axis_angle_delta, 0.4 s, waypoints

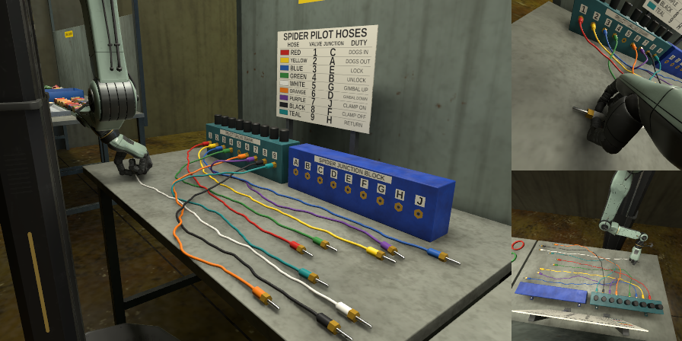R 155 272 2, -3 15 -99, 99 -13 -5, 3, tips 22 40 128, 25 71 130, 8 53 79, -13 50 70. Base. Camera 62 -1089 415, 36 89 -29, 93 -38 0

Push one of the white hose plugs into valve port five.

position: 0.0 0.0 3.0; gripper: 0.0; thumb: 0.1 0.9 -0.4; index: 0.1 -0.9 -0.4; middle: 0.0 0.1 -0.2; ring: -0.1 0.2 -0.3
base: 0.0 0.0 0.0
